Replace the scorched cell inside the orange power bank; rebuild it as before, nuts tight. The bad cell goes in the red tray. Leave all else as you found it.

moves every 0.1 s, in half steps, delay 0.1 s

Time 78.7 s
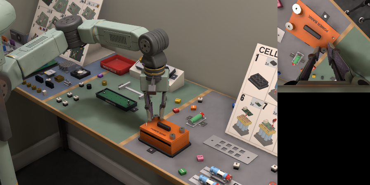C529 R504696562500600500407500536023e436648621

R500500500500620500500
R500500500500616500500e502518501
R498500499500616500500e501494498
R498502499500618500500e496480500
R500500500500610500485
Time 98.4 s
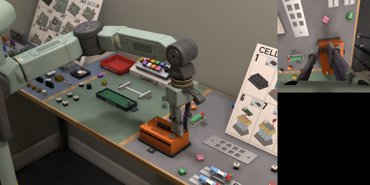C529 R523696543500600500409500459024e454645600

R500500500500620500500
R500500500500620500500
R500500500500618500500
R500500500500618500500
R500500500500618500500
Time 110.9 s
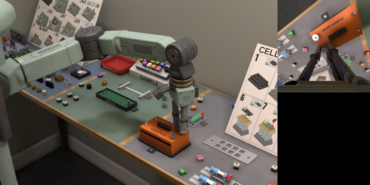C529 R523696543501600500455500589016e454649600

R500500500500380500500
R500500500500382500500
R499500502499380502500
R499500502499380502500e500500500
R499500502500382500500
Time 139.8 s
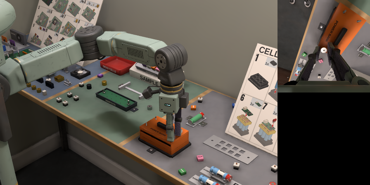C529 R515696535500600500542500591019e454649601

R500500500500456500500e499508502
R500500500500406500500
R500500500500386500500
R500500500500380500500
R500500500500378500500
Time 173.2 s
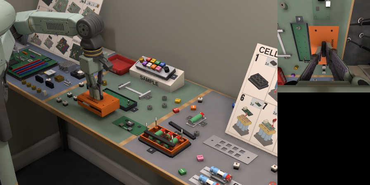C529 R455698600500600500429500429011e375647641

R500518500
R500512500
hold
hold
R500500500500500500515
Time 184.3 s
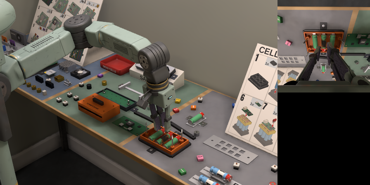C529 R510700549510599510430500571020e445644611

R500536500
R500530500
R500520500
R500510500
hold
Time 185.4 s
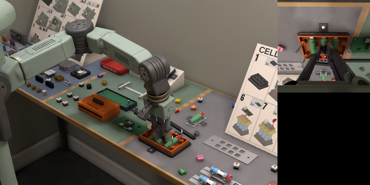C529 R510707549510599510430500571018e445648612

hold
hold
hold
R500484500
R500468500
R500458500
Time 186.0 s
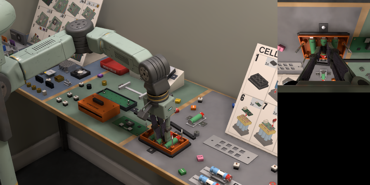C529 R510705549510599510430500571018e445646612

R500454500
R500444500
R497438507
R488454542
R476476583
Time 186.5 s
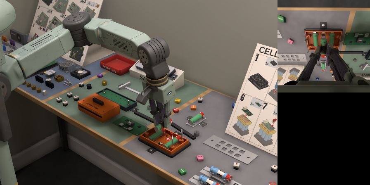C529 R509691550510599510430500571018e442639613

R470488602
R469494606
R470496604
R470496604
R468498603e429518543
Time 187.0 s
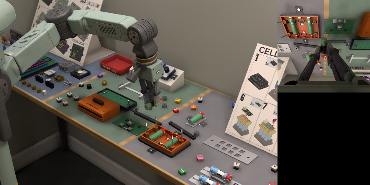C529 R501688578510599510430500571018e422640629

R468500603e429518539
R470500604
R470500604
R468500608
R470500604500500500500
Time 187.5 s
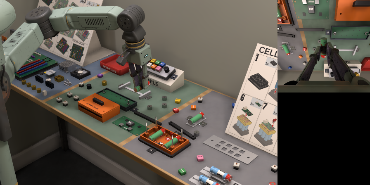C529 R492688607510599510430500571018e403644637

R470500602
R470500602
R469500606
R470500604
R469500606
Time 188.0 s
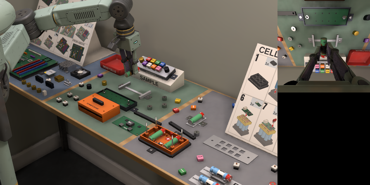C529 R484688636510599509430500571018e389646640

R467502605
R468510603
R470520602
R471528600
R471528594
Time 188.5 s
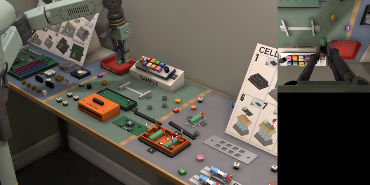C529 R476691664510599509430501571018e382649641

R477524581
R481520565
R486512546
R492506525
R497502512
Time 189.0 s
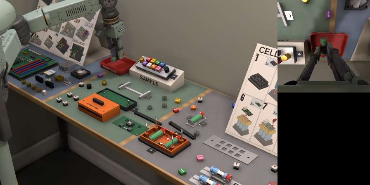C529 R470697682510599509430500571018e382651641

hold
hold
hold
hold
R501512498e502512501
R501524498e497520501
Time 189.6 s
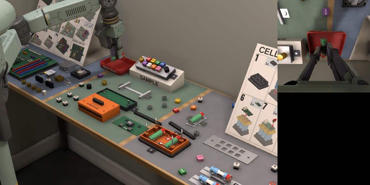C529 R470697683510599510430500571018e382652641

R500532500
R500534500
R500536500
R500530500
R500518500
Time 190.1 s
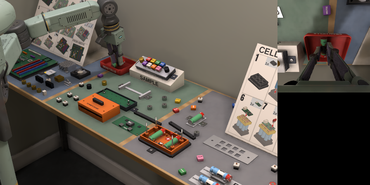C529 R470706683510599510430500571018e381657642

hold
hold
R500500500500500500510
hold
hold
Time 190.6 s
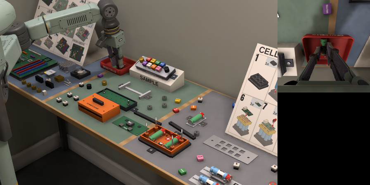C529 R470708683510599510430500571021e381657642

hold
R500498500
R500488500
R500474500
R500466500
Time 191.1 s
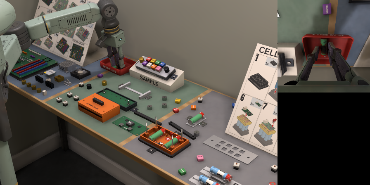C529 R470706683510599510430500571028e381656642

R501464496
R508466480
R517468457
R528472434
R536474415
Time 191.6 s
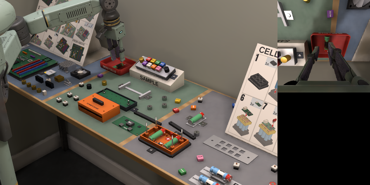C529 R472697676510599510430500571028e382651641

R539474408
R539476406
R542482409
R547488409e547496495
R554494407
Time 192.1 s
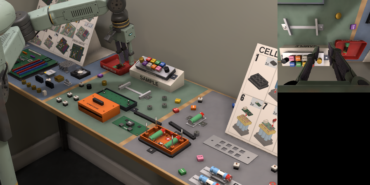C529 R484690651510599510430500571028e390648640

R556500413
R556500413
R557500411
R556500413
R555500414
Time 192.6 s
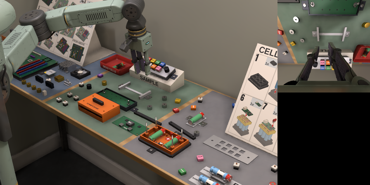C529 R499690626510599510430500571028e407646636

R556500413
R559500411
R558500413
R557504415
R563514417
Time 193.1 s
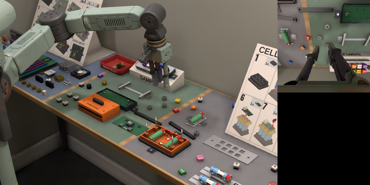C529 R515690602510599510430500571028e427644626

R565524427e574514450
R567530430e571518446
R564532435e564520446
R554526444
R544520455
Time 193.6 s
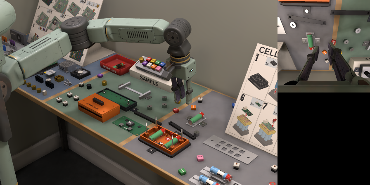C529 R532697583509599510430500571028e446648612

R531512471
R517508483
R507504492
hold
hold
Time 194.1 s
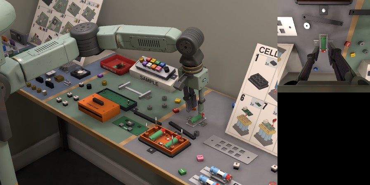C529 R538700577510599510430500571028e450649607

hold
R501508503
R501518503
R502528501
R502532501
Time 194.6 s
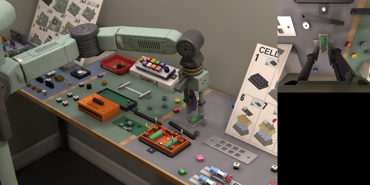C529 R538703577510599510430500571028e450650607

R500528500
R499520502
R500510500
hold
hold
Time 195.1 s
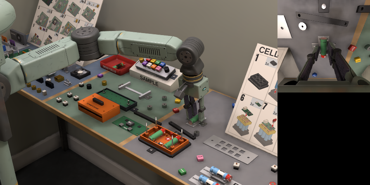C529 R538708577510599510430500571028e450653608

R500498500500500500480
hold
R500500500
hold
hold
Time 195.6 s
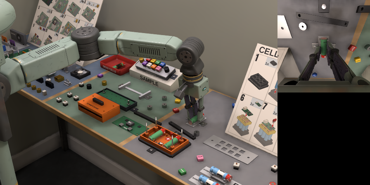C529 R538708577510599510430500571018e450652608

hold
hold
hold
R500480500
R499458497
R487450489
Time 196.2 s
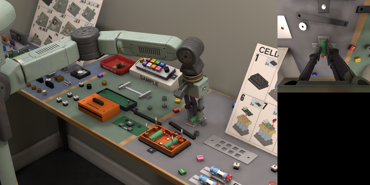C529 R538705577510599510430500571018e450650607

R474458474
R458462460
R446460446
R438460439
R436466438
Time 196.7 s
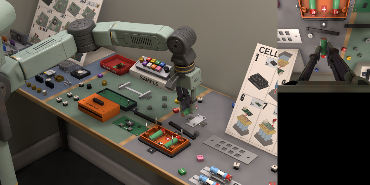C529 R528693567511599510430500571018e446644610

R438478439
R439490442
R450496452
R462498461e503506499
R474498473e503506499
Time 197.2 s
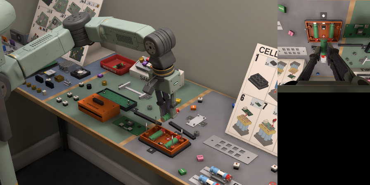C529 R513689552511599510430500571018e445641611

R485500483
R494498493
hold
R500500500
hold
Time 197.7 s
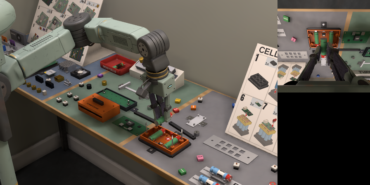C529 R510689549510599510430500571018e445641611

R500502500
R500510500
R500518500
R500528500
R500536500
R500542500
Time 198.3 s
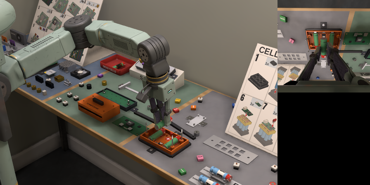C529 R510695549510599510430500571018e445644611

R500542500
R500540500
R500540500
R500534500
R498528499
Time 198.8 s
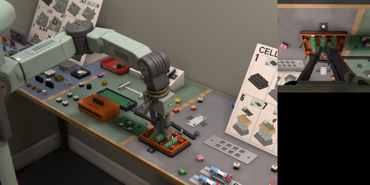C529 R510706549510599510430500571018e446649612

R498514499
R500504500
hold
hold
R500500500500500500510
hold
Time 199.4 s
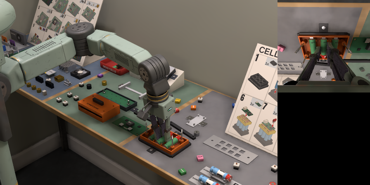C529 R510707549510599510430500571018e445650612

R500492500
R500474500
R500460500
R500454500500500500492
R500454500
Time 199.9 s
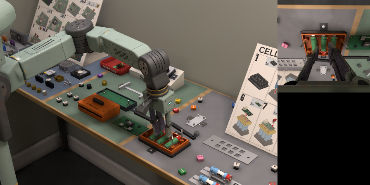C529 R510700549510599510429500571027e445646612

R500452500
R512458509497478501500
R529472524494436504500
R550490543493406506500e516500481
R567504559492396503500
